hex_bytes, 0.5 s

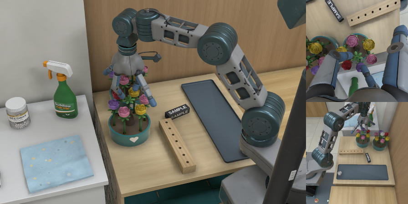R -68 856 1113, 0 100 0, -71 0 -70, 40, tips 0 -30 160, 122 0 140, 0 29 160, -122 0 140. Base. Camera 1059, 1 63 78, 100 -2 0

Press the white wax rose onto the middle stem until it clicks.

8008008008008008000008005997BF6F380089F800A6A7BD90E80089D800800800
